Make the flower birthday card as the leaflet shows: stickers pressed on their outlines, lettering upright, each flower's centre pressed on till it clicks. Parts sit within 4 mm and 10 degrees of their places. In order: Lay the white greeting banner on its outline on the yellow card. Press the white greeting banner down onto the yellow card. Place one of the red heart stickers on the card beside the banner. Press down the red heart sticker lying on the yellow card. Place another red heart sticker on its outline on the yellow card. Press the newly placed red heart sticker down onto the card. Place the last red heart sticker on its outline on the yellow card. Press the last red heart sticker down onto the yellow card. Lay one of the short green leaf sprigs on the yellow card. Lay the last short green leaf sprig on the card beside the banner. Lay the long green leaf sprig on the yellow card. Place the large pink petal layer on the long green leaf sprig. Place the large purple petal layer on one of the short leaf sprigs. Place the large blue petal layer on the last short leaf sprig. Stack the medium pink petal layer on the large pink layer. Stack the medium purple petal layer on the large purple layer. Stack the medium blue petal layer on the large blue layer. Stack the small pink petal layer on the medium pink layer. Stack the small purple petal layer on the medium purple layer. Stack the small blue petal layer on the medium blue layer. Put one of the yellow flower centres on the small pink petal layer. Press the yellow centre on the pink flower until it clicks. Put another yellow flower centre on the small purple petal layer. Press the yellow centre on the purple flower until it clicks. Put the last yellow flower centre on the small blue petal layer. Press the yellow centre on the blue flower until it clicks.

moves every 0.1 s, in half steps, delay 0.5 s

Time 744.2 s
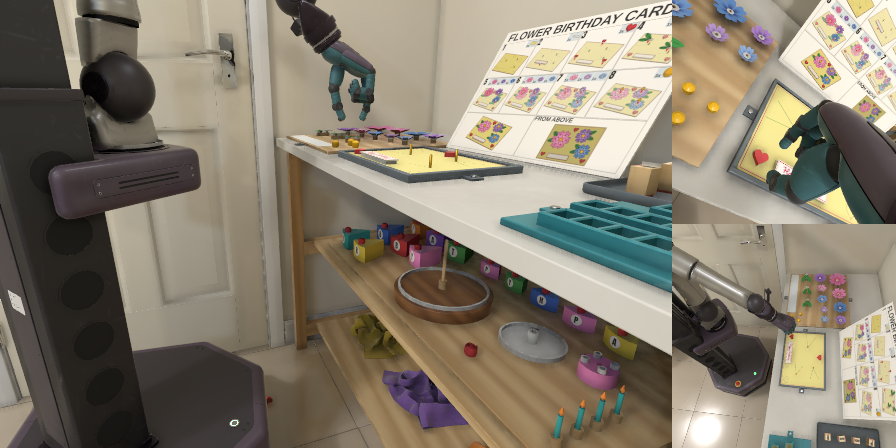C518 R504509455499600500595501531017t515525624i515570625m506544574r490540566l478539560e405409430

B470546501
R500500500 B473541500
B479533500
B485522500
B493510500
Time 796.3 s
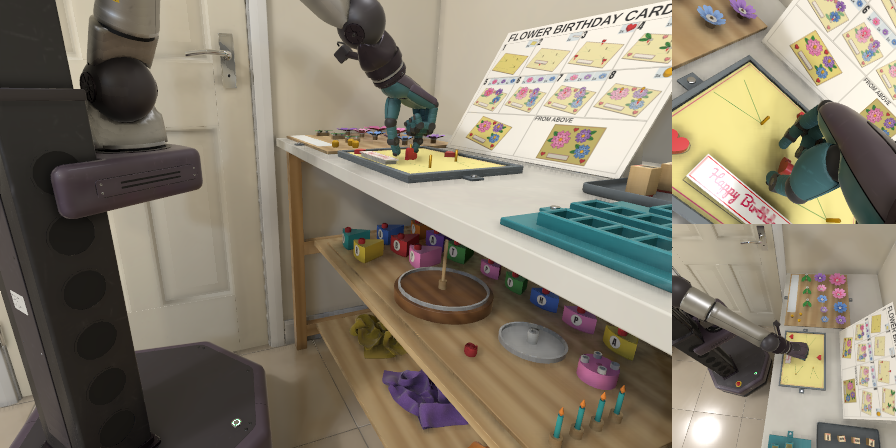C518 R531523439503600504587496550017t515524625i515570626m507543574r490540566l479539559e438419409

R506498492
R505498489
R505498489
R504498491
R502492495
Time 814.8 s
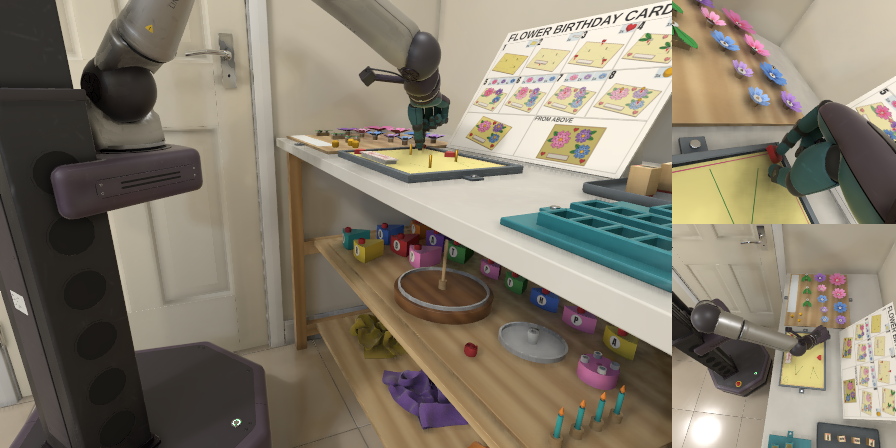C518 R545524471512595530535468588004t516533625i516561625m506543574r490540566l478539560e462438404

R500500511
R500502509i500502500
R500502509
Ri499503501
hold
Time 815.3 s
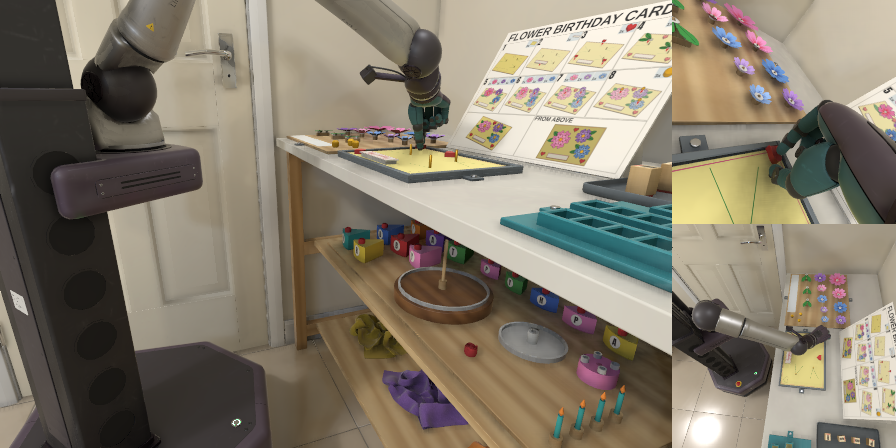C518 R546524471511595528536470588005t515532624i516560625m506543574r490540566l478539560e462437406

Rt501500500i499503501
hold
Rt501500500
Rt501500500
Rt501496500i499506500
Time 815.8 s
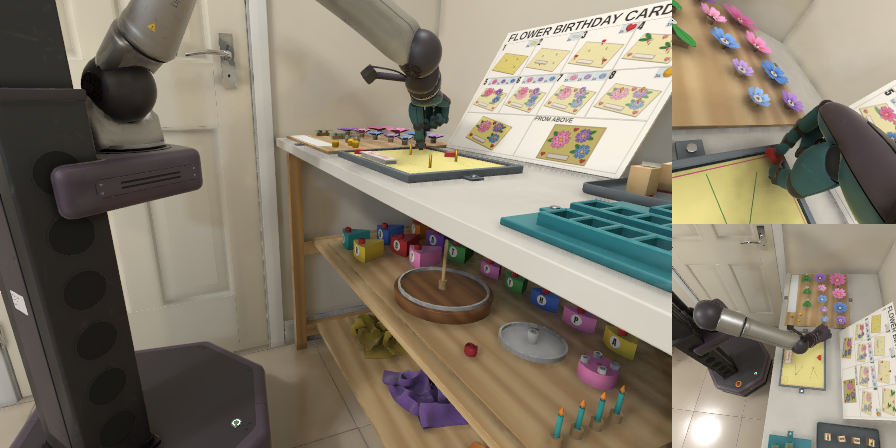C518 R546524472511595528536470588006t514531625i515561625m506544574r490540566l478539560e463437406

R496502498495500502500t501495500i499507500
R495500496492500503500i499507500
R493500490489500506500t500495500
R492500488487500505500
R494500489t500496501
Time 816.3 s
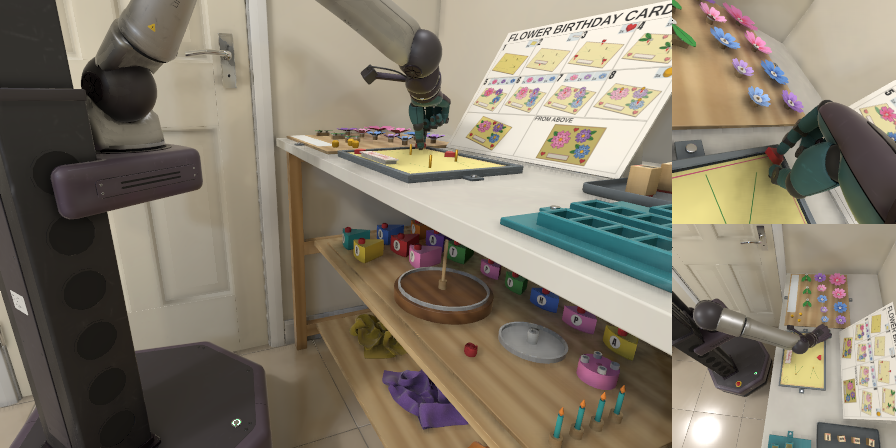C518 R546524472511595528536470588006t515532624i515562625m506544574r490540566l478539560e463437406

R495500491t500496501
Ri500499500
Ri500498500
hold
Rt499497501i500497500
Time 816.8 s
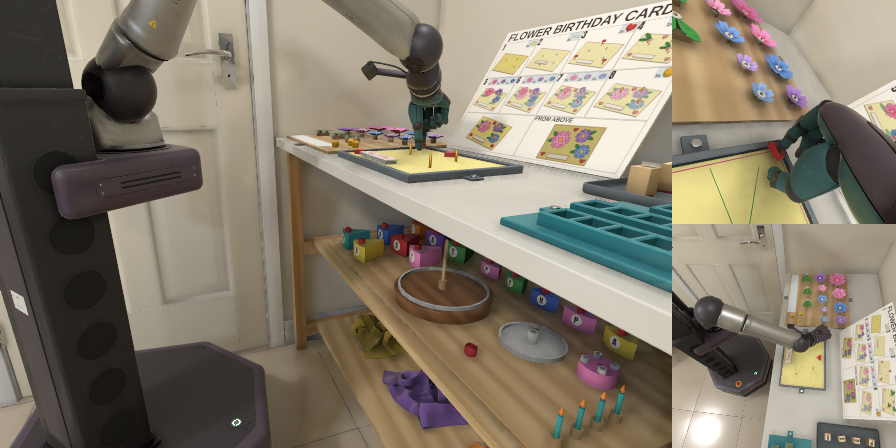C518 R545524471508597521536478590013t515528624i515569625m506544574r490540566l478539560e462435410

hold
hold
Ri500498500
Rt499503501i501493500
R500502500506500496500t500504500i501494500
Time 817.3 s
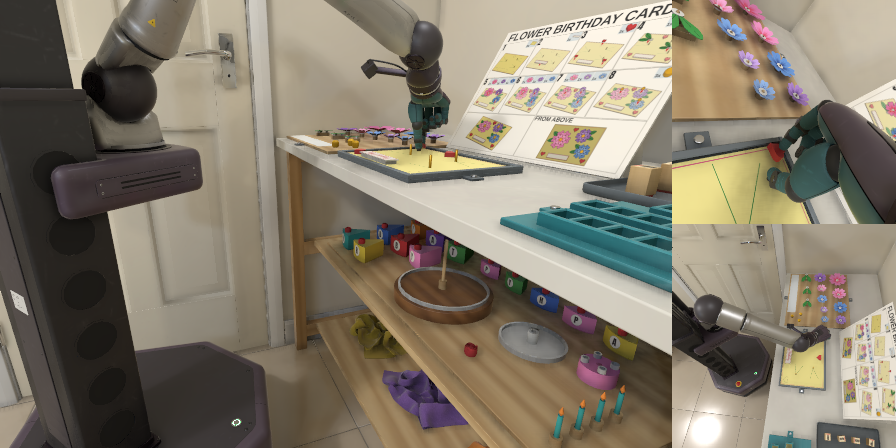C518 R545524470508598520537478591013t516528624i515567626m506543574r490540566l478539560e462435410

R500504500513500495500t499503500i500497500
R500506500518500493500t500507498i501492498m500500499r500500499l501500499
R501506503521500492500t500502500i500497499m500500501r500500501l501500500
R502504505t500501500
R502502505508500497500m500500501r500500501
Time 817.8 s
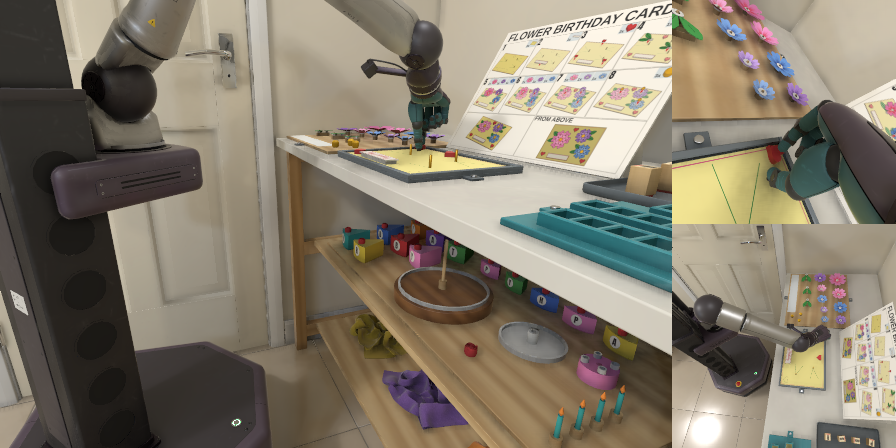C518 R545524470509597521536477590009t515530625i515563626m506543574r490540566l478539560e462435410

hold
hold
Rt499499501
hold
Rt499498501
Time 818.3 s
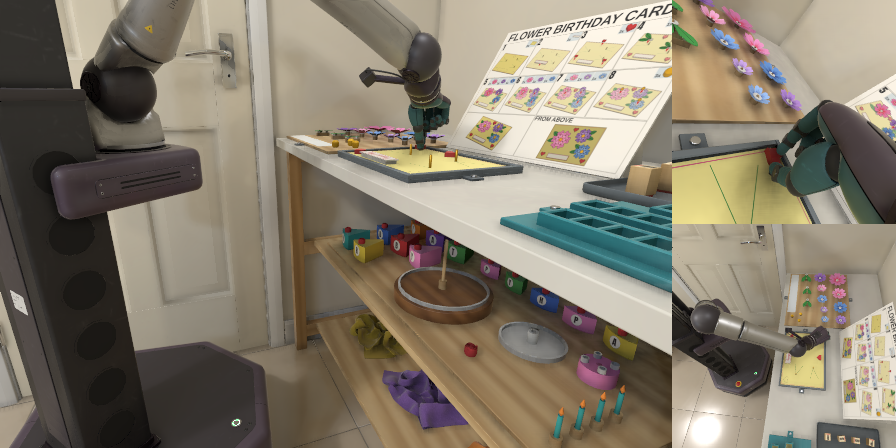C518 R546524471513594532535466587003t516534624i515561625m506543575r490540566l479539560e463439403

hold
hold
R498502504t499497500
R499502506
R500502509
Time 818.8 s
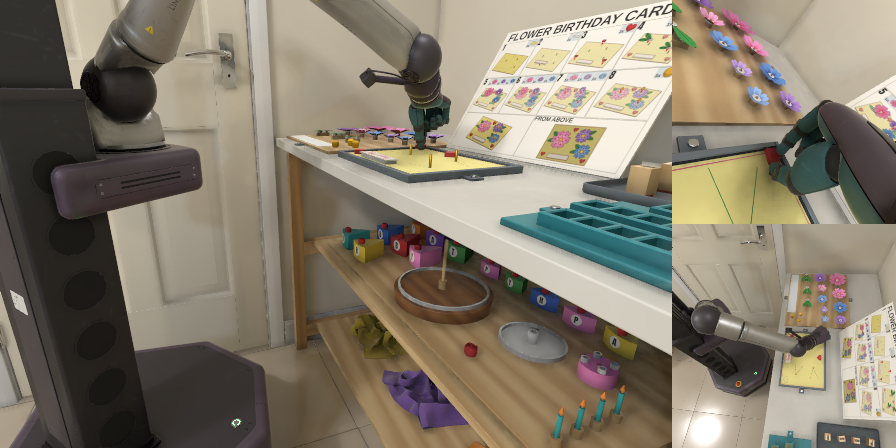C518 R546524471513594532535466587003t515535625i515561625m506543575r490540566l479539560e463439403

R500502509
hold
hold
hold
Ri500501500
hold
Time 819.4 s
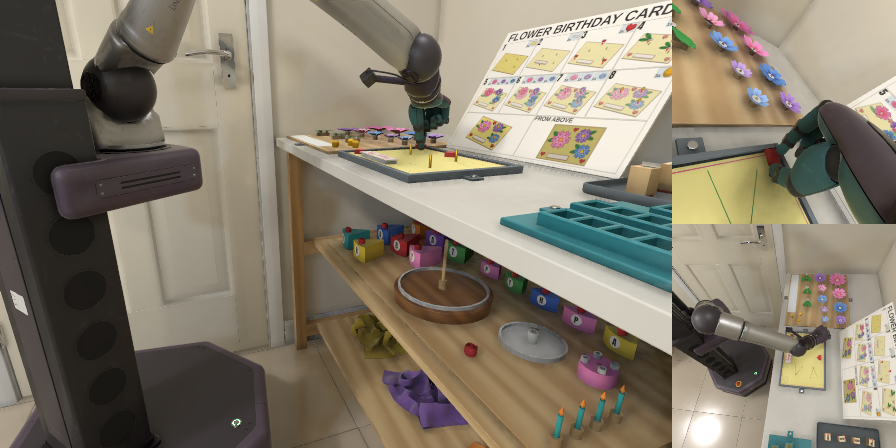C518 R546524472513594532535466587004t515533624i516560625m506543575r490540566l479539560e463439403

hold
Ri500502500
hold
hold
hold
Ri501502500
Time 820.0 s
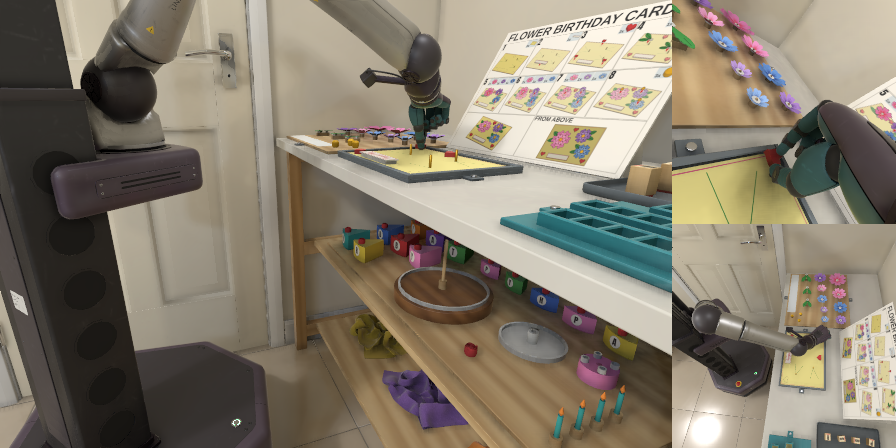C518 R546524472513594532535466587004t514533624i516560625m506543575r490540566l479539560e463439403

hold
hold
Ri501501500
Ri501501500
Rt500499500
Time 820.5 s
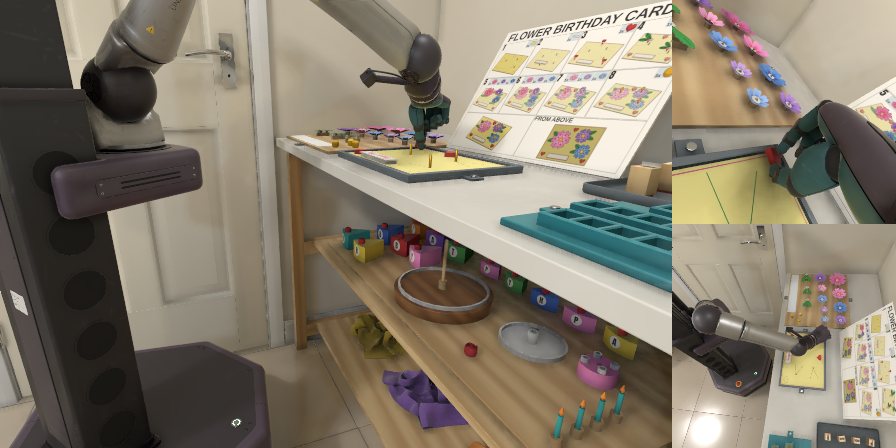C518 R546524472513594532535466587005t514533624i516562625m506543575r490540566l479539560e463439403

Ri501501500
Ri501501500
hold
Ri501501500
hold
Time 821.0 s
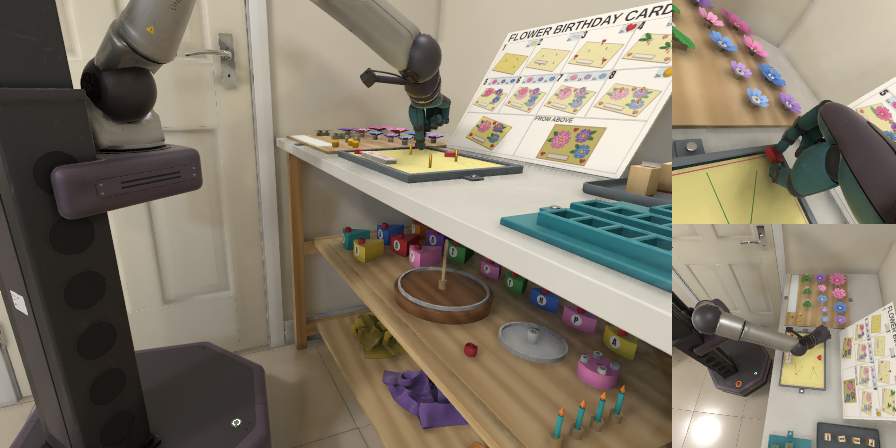C518 R546524472513594532535466587006t514533624i518564625m506543575r490540566l479539560e463439403

R497500501497500501500t500499500
R495500498492500503500t500499500i499500500
R494500493487500505500t500499500
R493500490482500505500t500499500
R493498490484500506500
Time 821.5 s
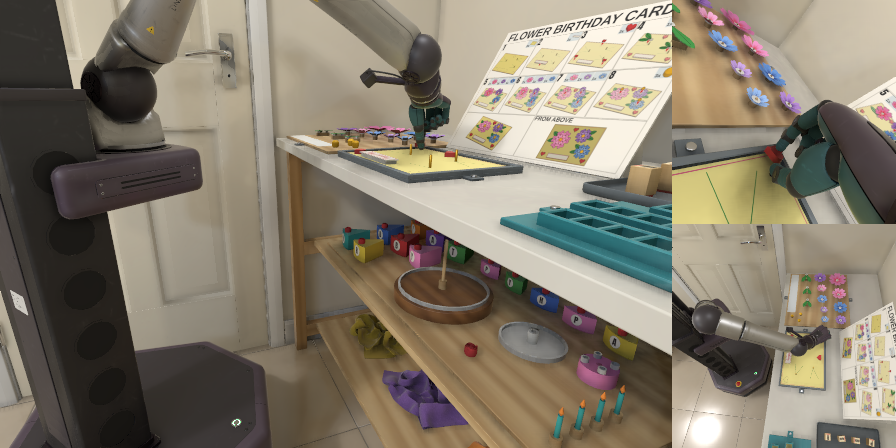C518 R546524472513594532535466587005t515533624i519564625m506543575r490540566l479539560e463439403

R494498493487500505500
hold
Ri501498500
hold
Ri501497500
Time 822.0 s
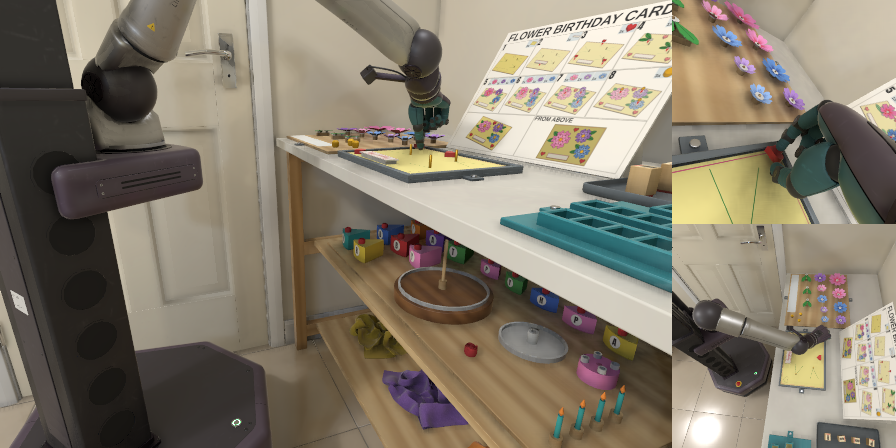C518 R545524471510596524536474589005t514534623i518565625m506543575r490540566l479539560e462436408

hold
hold
R497502501508500497500t501500501i497497500
R497502501513500495500i496498500
R497502501518500493500i497497500
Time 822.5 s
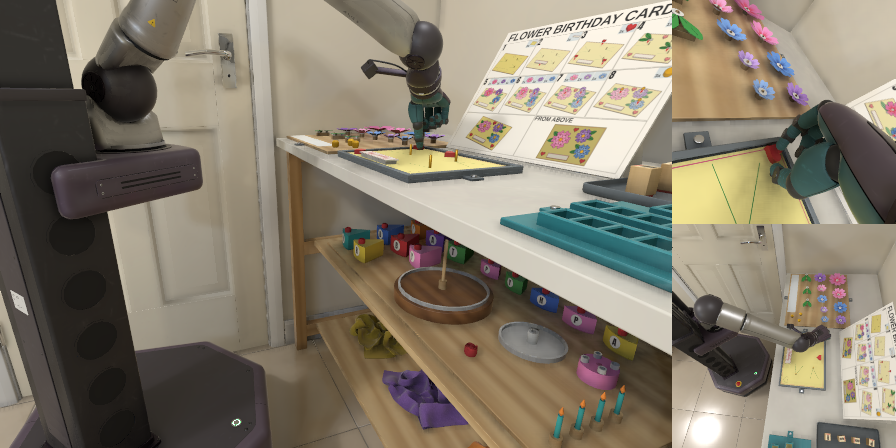C518 R545524470508598520537478590006t514534623i519565625m506543575r490540566l479539560e462435410

R497502503519500491500t500502499i499498499m500500499r500500499
R497500503514500493500t501508498i501492498m500500497r500500498l500500498
R499500502t501513496i502488496r500500497
R500498504t501510497i502490497m500500497r500500497l500500497
R503500508t500503499i500497499m500500497r500500497
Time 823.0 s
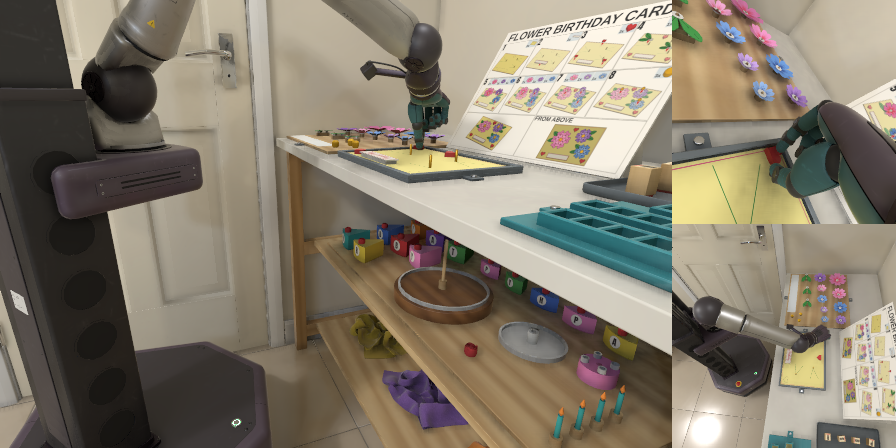C518 R545524470510596525536473589005t515533624i516563625m506543575r490540566l479539560e462436406

R505500509i499500500m500500497r500500497l500500498
R505500509t500501500i500499500m500500497r500500497l500500498
R503500508i500498500m500500497r500500497l500501498
R501500507t500501500i500499500m500500497r500500497l501501498
Rt500499500i500501500m500500497r500501498l500501498
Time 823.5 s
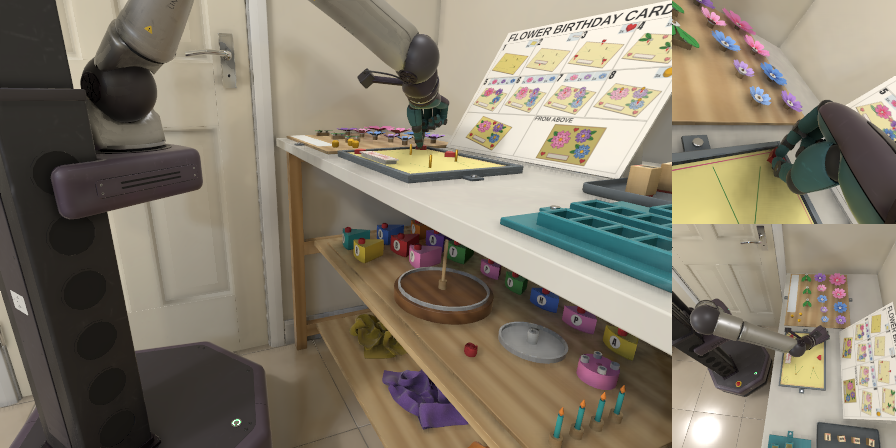C518 R545524471513594532535466587000t516542622i517555623m506544571r490540563l479540557e462439402

Rt500497501i500502501
Rt500496501i499503501m500500501r499501501l500500501
Rt500493502i499505502m500500508r500499507l500498506
Rt500492502r500499507
Rt500492503
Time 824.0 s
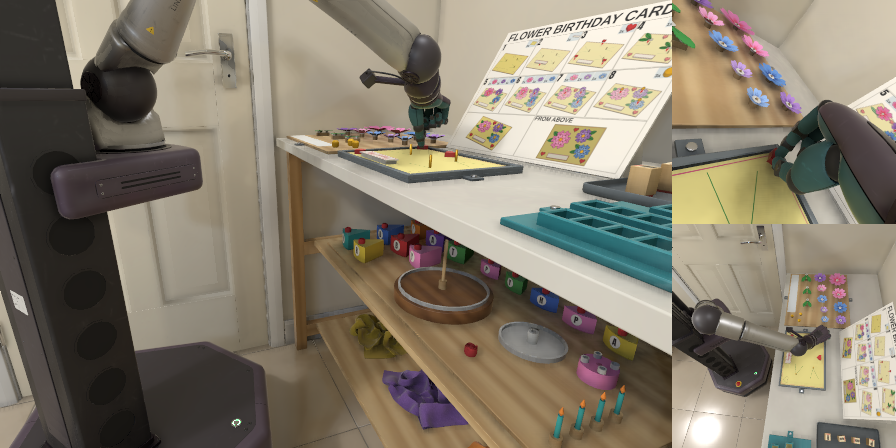C518 R546524472513594532535466587000t515541622i517554623m507544566r490540559l479541554e463439403

R499500502t500494502i500502500m499500502r500500502l501500502
R500500504i500501500
Rm500500501
Rt500495501
hold
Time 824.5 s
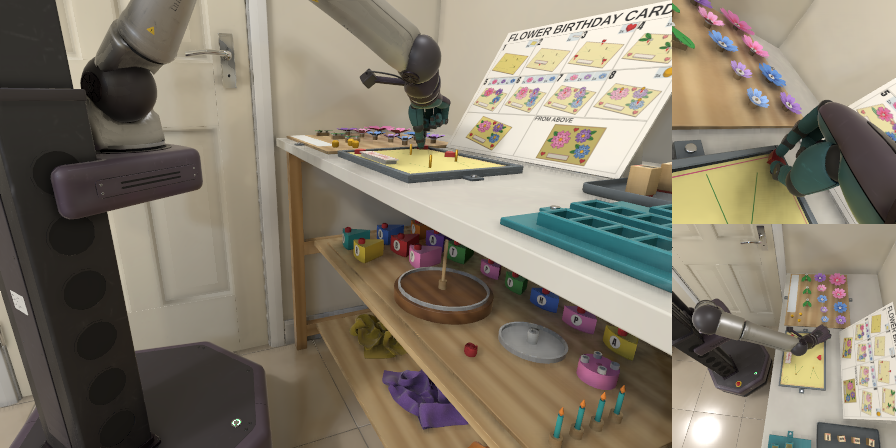C518 R546524473513594532535466587002t515535624i516559626m507544573r490540565l478539558e463439403

hold
Ri502506500
hold
Ri503506500
Ri503505500
Ri503506500
Ri502505500
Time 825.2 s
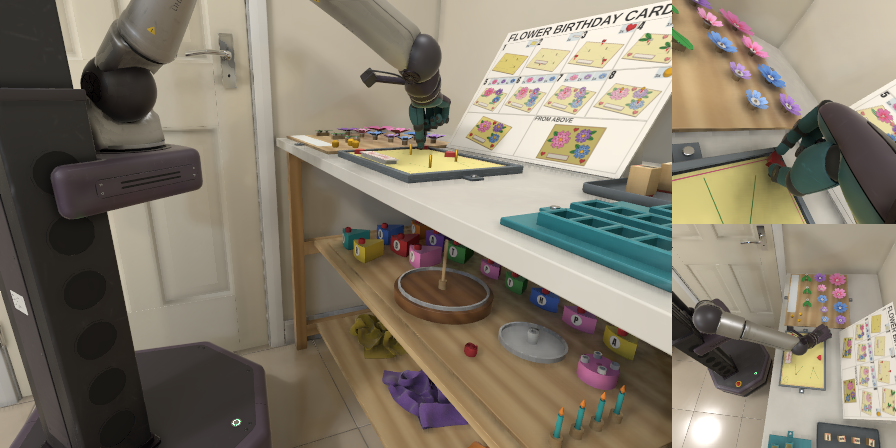C518 R547524473513594532535466587004t515533625i516561626m506544574r490540566l479539560e463439404

hold
hold
hold
R498500499
R497496497
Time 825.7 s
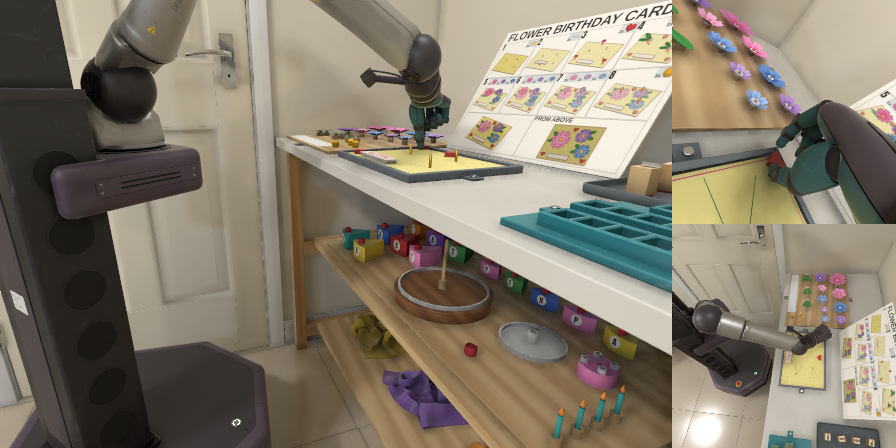C518 R547524473513594532535466587010t515533625i521571626m506544574r490540566l479539560e463439404

R495488496
R496480494501500503500t499497500
R499480497500500515500
R504484502495500531500
R507492505493498541500
R507496505493498545500
R507498505492500547500
